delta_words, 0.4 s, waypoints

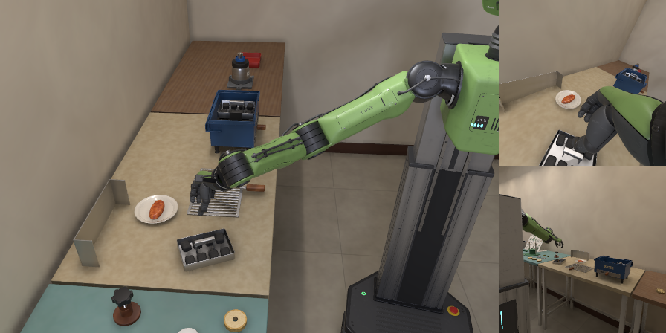R -145 754 898, -32 95 -6, -31 -5 95, 37, tips 15 21 124, 24 73 126, 6 73 125, -10 40 66. Base. Camera 945, 0 57 82, 100 1 0

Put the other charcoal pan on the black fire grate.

R right 10 down 96 away 5 cw 1 tipright 1 close 1t500500501i500500500m500500500r500500500 B500500500
